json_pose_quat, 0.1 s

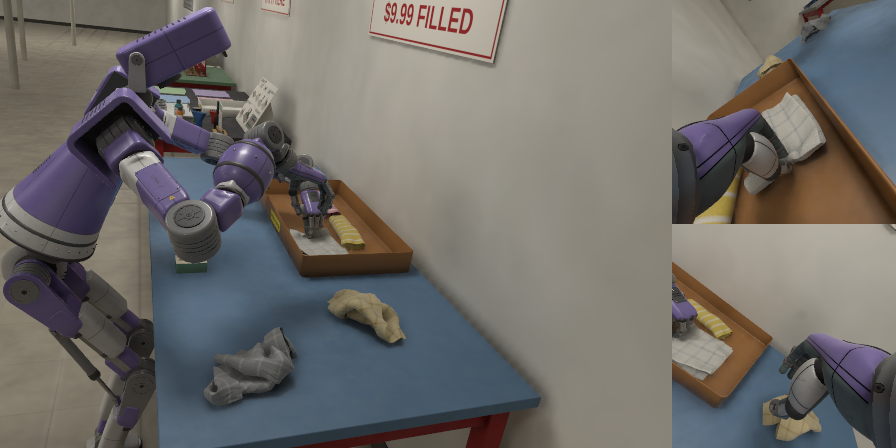R 494 -246 232, 17 1 -99, 98 7 17, 41, tips 15 19 124, 21 75 125, 4 75 125, -12 75 122. L 602 63 20, 1 -4 -100, -14 99 -4, 0, tips 14 -41 124, 16 -56 124, 6 -45 63, -10 -43 56. Base. Camera 100 -1418 694, 34 86 -37, 94 -32 12
{"right": {"position": [0.494, -0.246, 0.232], "rotation": [0.058, 0.679, 0.729, 0.061], "gripper": 0.041, "thumb": [0.015, 0.019, 0.124], "index": [0.021, 0.075, 0.125], "middle": [0.004, 0.075, 0.125], "ring": [-0.012, 0.075, 0.122]}, "left": {"position": [0.602, 0.063, 0.020], "rotation": [0.003, -0.072, 0.997, -0.020], "gripper": 0.000, "thumb": [0.014, -0.041, 0.124], "index": [0.016, -0.056, 0.124], "middle": [0.006, -0.045, 0.063], "ring": [-0.010, -0.043, 0.056]}, "base": [0.000, 0.000, 0.000]}

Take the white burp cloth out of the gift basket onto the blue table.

{"right": {"index": [0.021, 0.076, 0.125]}, "left": {"position": [0.602, 0.059, 0.024], "rotation": [0.003, -0.072, 0.997, -0.022], "thumb": [0.017, -0.057, 0.118], "index": [0.018, -0.043, 0.119], "ring": [-0.010, -0.042, 0.056]}}
